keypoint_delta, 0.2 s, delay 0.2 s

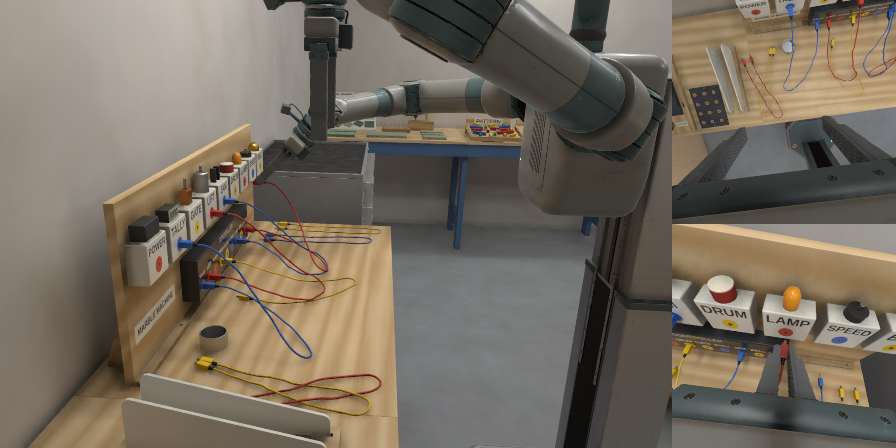R -206 359 1480, -69 72 6, 8 0 100, 12. L -18 127 892, 0 100 0, 8 0 100, 128. Base. Camera 583, 0 31 95, 100 -1 0

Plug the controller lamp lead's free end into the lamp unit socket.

R467500502500499513498499489 L502499500500500500500501500 B500500499
